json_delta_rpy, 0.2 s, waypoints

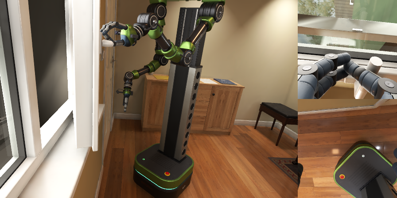R 351 -220 804, 8 0 -100, -69 -72 -6, 126, tips 0 -75 146, 12 74 147, -12 74 147. L 860 164 1351, 100 -5 2, 2 0 -100, 0, tips 0 3 144, 12 -4 146, -12 -4 146. Camera 1335 778 1360, -75 -58 -32, -64 76 10

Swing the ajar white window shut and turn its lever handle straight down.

{"right": {"position": {"x": 1.8, "y": -0.7, "z": -0.6}}, "left": {"position": {"x": 39.5, "y": -19.9, "z": -3.0}, "rotation": {"roll": -0.1, "pitch": 0.0, "yaw": -1.8}, "thumb": {"thumb_x": 0.0, "thumb_y": 0.1, "thumb_z": -0.5}, "index": {"index_x": 0.0, "index_y": 1.0, "index_z": -0.2}, "middle": {"middle_x": 0.0, "middle_y": 1.0, "middle_z": -0.2}}}
